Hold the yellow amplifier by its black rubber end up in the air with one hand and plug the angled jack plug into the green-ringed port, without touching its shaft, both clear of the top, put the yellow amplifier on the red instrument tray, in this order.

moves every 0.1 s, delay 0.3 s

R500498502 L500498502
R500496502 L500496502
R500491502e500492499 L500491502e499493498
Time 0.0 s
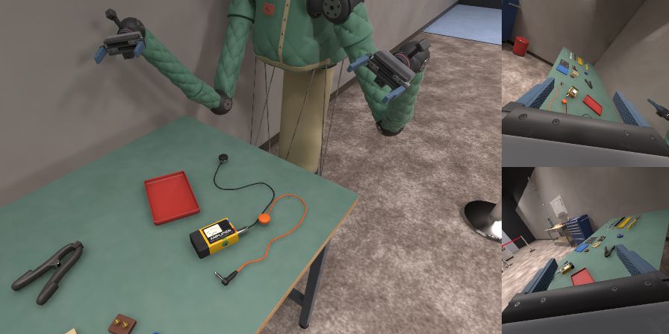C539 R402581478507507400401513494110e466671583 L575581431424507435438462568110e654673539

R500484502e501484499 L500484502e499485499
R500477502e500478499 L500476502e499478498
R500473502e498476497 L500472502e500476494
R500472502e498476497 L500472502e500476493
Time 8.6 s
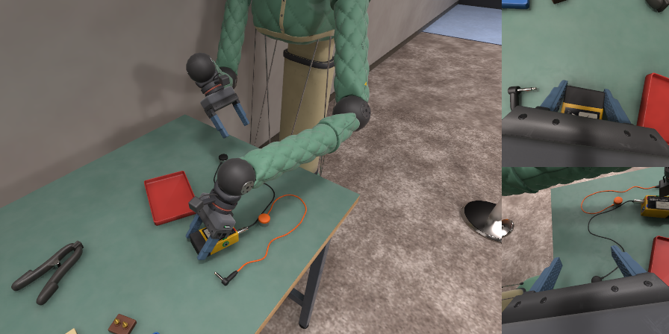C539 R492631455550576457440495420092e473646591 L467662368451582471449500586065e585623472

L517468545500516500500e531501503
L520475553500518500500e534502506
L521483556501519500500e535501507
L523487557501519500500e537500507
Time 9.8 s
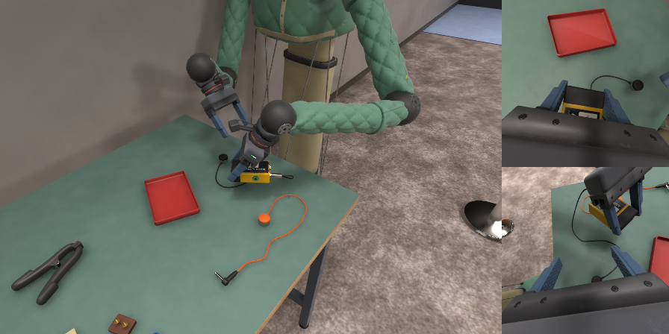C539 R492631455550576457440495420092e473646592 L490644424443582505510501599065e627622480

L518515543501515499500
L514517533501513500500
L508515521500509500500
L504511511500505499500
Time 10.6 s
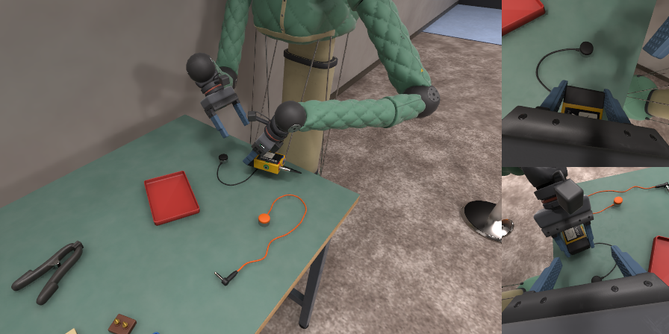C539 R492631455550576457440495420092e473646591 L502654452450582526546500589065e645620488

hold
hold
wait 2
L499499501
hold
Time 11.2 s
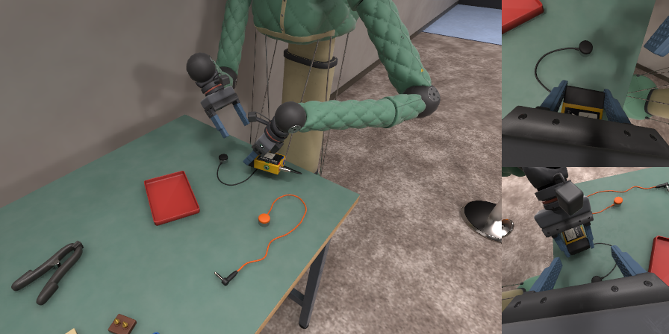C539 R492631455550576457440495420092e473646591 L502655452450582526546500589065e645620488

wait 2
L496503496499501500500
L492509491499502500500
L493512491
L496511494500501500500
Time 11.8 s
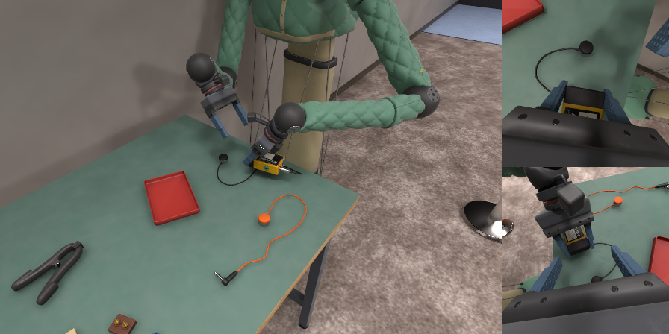C539 R492631455550576457440495420092e473646591 L502655452450582526546500589065e645620488

L499509498
L500506501
hold
L500502501
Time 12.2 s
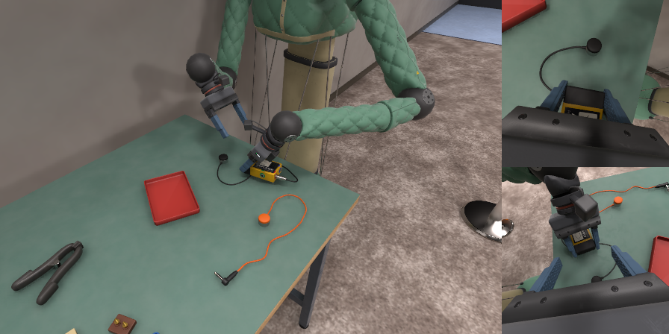C539 R492631455550576457440495420092e473646591 L499660449450582527548500588065e641622487

hold
hold
L500498501
hold
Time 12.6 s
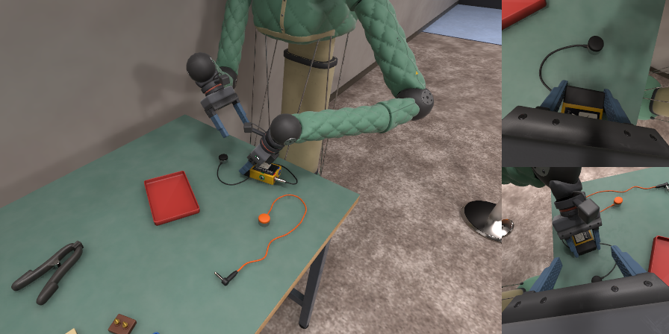C539 R492631455549576457440495421092e473646591 L499661448450582527548500588065e641622488

hold
hold
L500497502
hold
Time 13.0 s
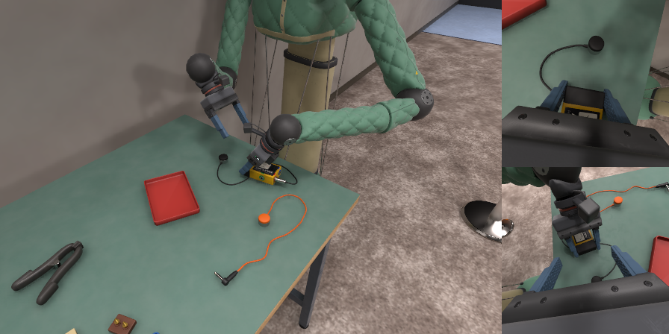C539 R492631455550576457440495420092e473646591 L499661448450582528548500588065e641622487

hold
hold
L501498501500500499519
L501498501500500500500
L500498501
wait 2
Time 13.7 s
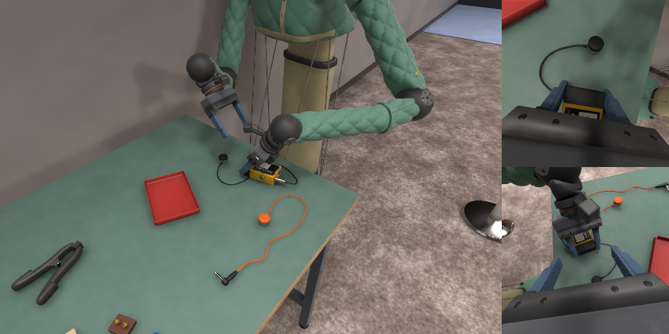C539 R492631455549576457440495420092e473646591 L499661448450582528548500588067e641622487

R501499500 L500494501
R502498499 L500488501
R504499497501499500500 L500476495500497499500
R506500495 L499464485500493498500
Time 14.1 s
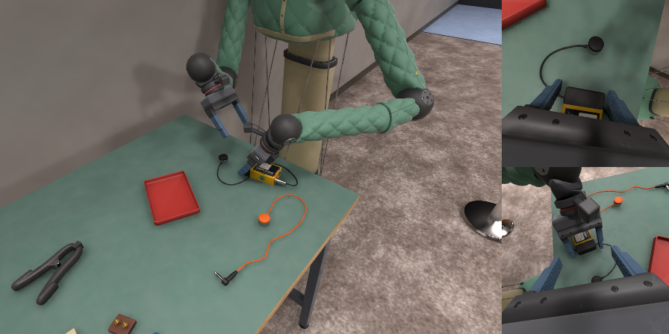C539 R492631455550576457440495420092e473646591 L499661448450582528548500588084e641622487

R507503493502499500500 L498460470500488497500
R508505493502498500500 L496465457500483496460e483494483
R508508494502498501500 L495474448500479496460e479497485
R507510495501497501500 L495481444500478496460e476498485
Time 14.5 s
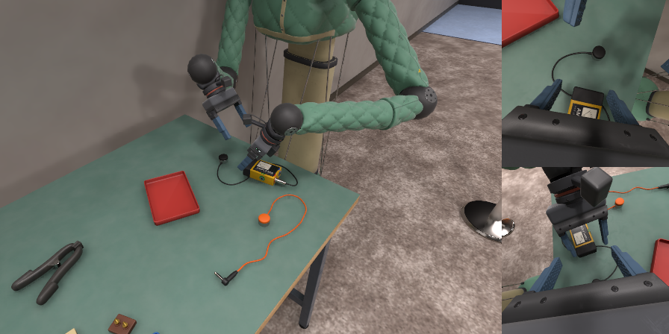C539 R494631453550576459440496420092e473645589 L499650444450583524542499591084e641619484

R507511496501497501500 L496486440499477496478e474498485
R506511497502497500500 L496490441499478497500
R505512498502497501500 L496494441499478498500
R504512499501497501500 L496497440499477498500
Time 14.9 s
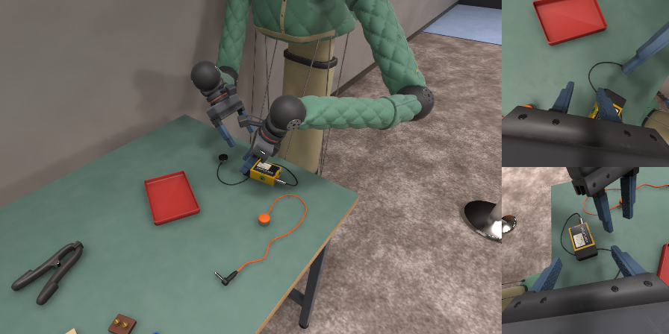C539 R497636450551578463444498417092e474643586 L497641421450586509513497599034e634616477

R503512500501497501500 L496500440499477498500e465501488
R503510500501497501500 L495502440499477499500e462502489
R502509500501497502500 L495506441498477499500e462501489
R502508501501497502500 L496509441497477500500e460499489
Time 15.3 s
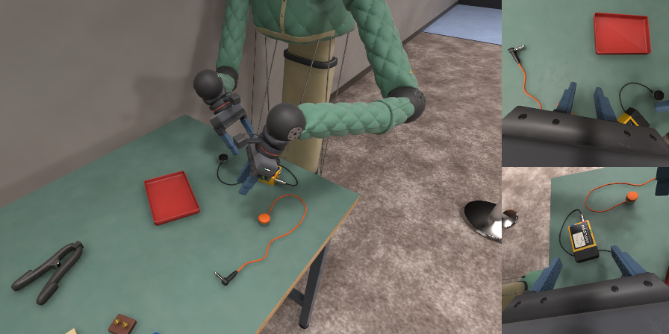C539 R499642448551579467447499415092e474643585 L495639395452588493480497598034e624615472

R502508501501498501500 L496512443497478500500e459499491
R502507501501498501500 L496515448497479500500
R502506501 L496518456497481501500
R501503501500498501500 L497520465497484501500
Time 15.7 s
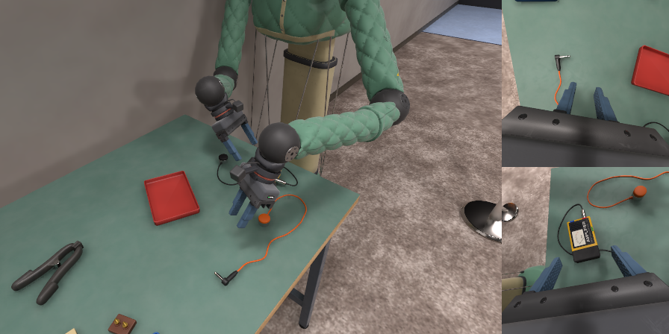C539 R500646448551581471451500413092e474642584 L494643369458588477450498587034e611615467

R501503502 L498518478497488501500
R501502502 L498514490498492501500
L499508498498496500500
hold
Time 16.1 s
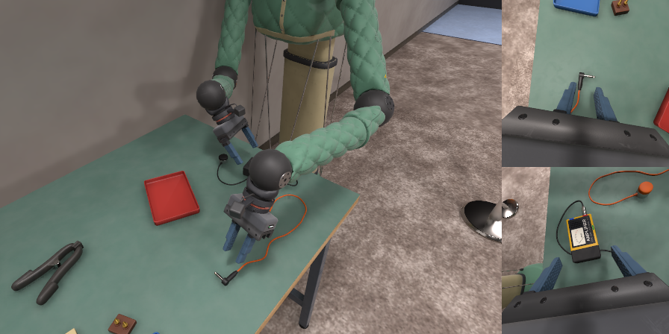C539 R500649447551582473453500412092e473642584 L492651351464587465430499571034e598614465

hold
hold
hold
hold
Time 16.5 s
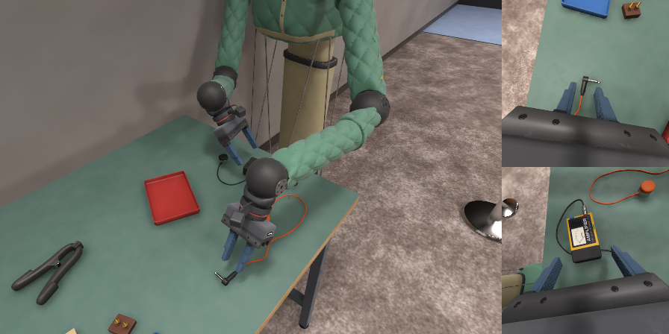C539 R501650447551582473453500412092e474642584 L492654350466586462426500568034e595615466

hold
hold
L501497501
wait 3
R503512499500499500492 L498509500500499501490
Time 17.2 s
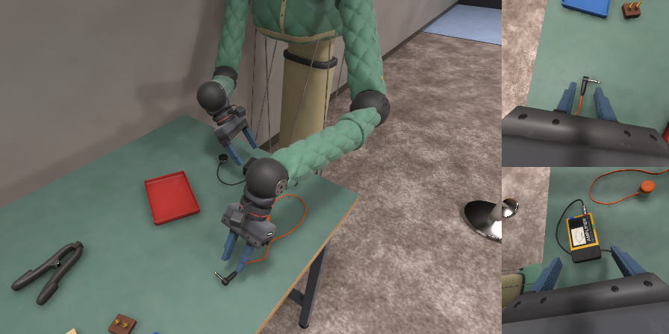C539 R501650447551582473453500412092e474642584 L492654349466586462426501568034e595615466

R506525497 L496521498
R506530498 L497525498
R502524500 L499519499e482504502
R500514501500500500500 L500511501e485503501
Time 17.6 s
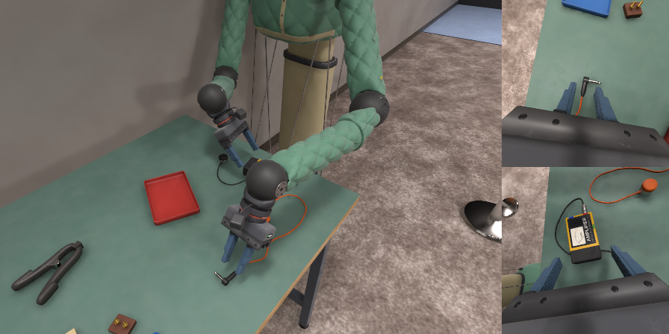C539 R502654447551582474454500411091e474642584 L491657349465586462426500567025e595616466

R500506502 L499504503
hold
L501499501
R500498501500500500460 L501500501501500500476
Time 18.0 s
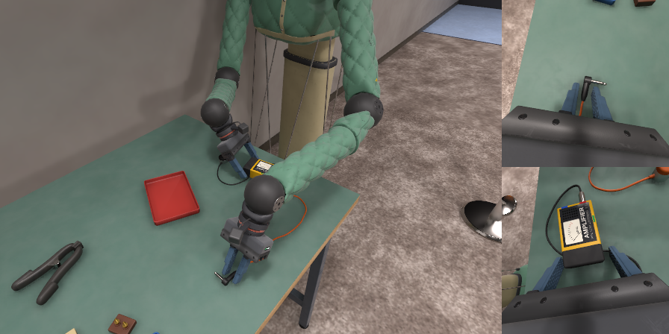C539 R503663446551582474454500411084e476643585 L491665348465585461426500567024e591618467

R500499501500500500460
R500499501500500500460
hold
R499498501500500500460
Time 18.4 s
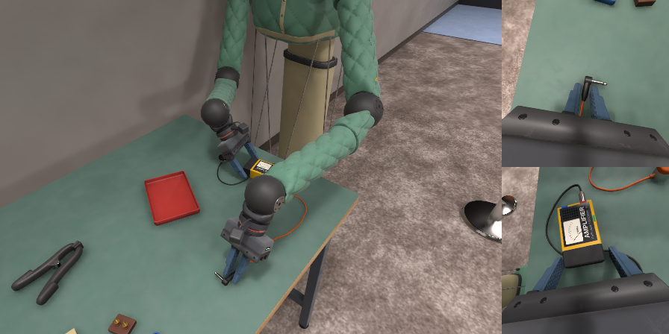C539 R503663446551582474454500411084e476643585 L491665348465586462426500567010e591618467

R499498501500500500490
R500498501500500500490
R500498501500500500490
hold
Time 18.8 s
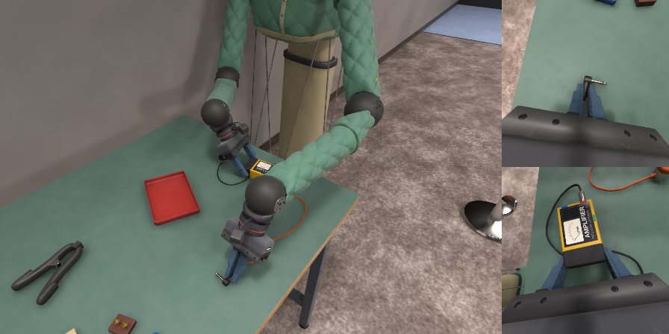C539 R503663446551582474454500411065e476643585 L491665348465586462426500567010e591618467

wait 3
R499491501 L498490504
R497483499 L497481506500502500500
R492473495498499500500e490489485 L496470511498511500500
R485466490497498500500e486484481 L493465518497521500500
R478465484496498500500e484480475 L491464525496527501500
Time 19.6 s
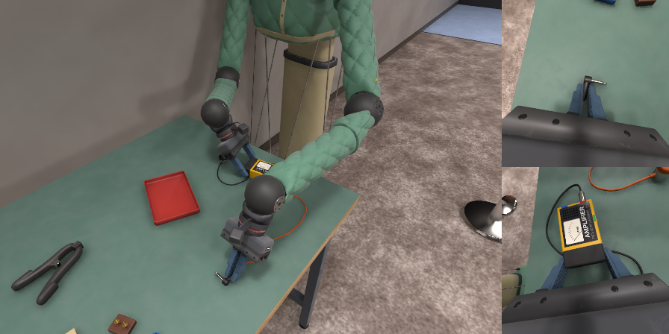C539 R502663446551582475454501411065e476643585 L491664348465586462426500567009e592618467

R474469479496497500500e483477472 L489465529496528501500
R470474476496497500500e482474471 L488468533496529500500
R467476474496497500500 L486469536496530500500
R467480474495497500500 L487473538496530501500
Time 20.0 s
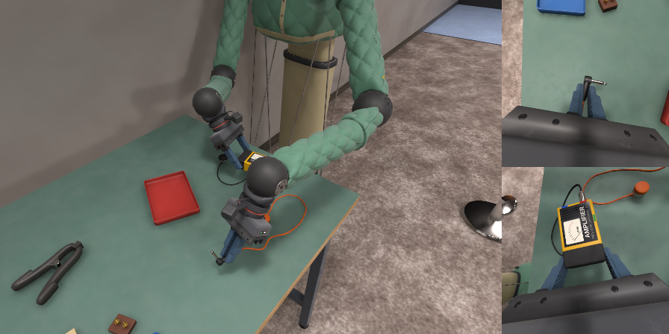C539 R497651441551582473456498410065e471638579 L488652355457584468445503583009e598615465

R468481474495497500500 L488474540496530501500e501495496
R471484475496497500500 L490477539496528500500e497496496
R473485476496498500500 L491479538496527500500e496496495
R477488479497498500500 L494484534497524500500
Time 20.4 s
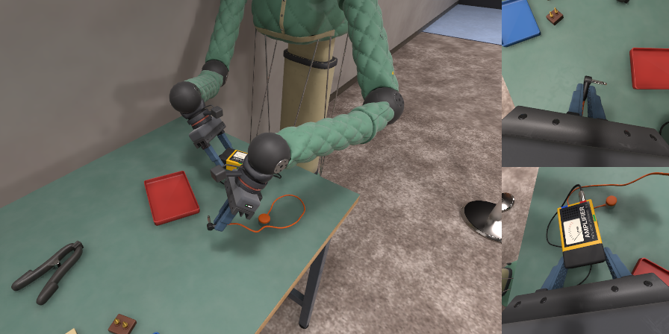C539 R483642430552580471461492408065e463629569 L482640369446583484484509598010e605611463

R483491484497498500500 L496488529498519500500
R489493488 L499492522499514500500
R494496493 L501495514499508501500
R497496497499500500500 L501497507
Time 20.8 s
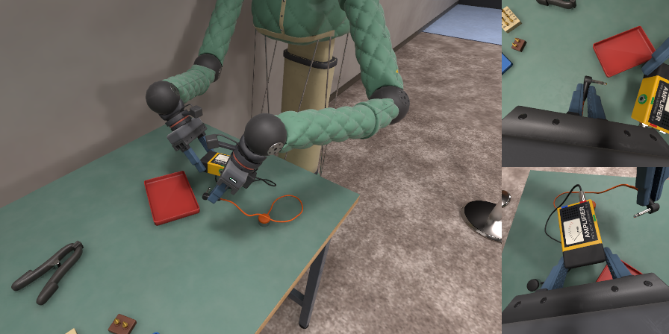C539 R472637419553579470464488407065e458619560 L479633384444583500521514597010e607610462

L500498503500501500500
hold
L500498502
hold
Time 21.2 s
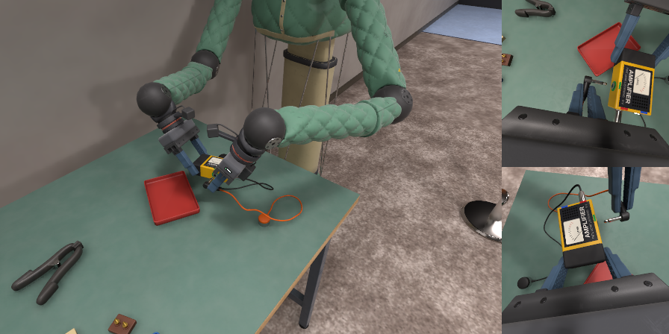C539 R469636415553579469466486407065e457615557 L478631390443582506534516593010e609609462

hold
hold
L502497503499500500500
R500497502 L503497505499499501500
L503498507499499501500
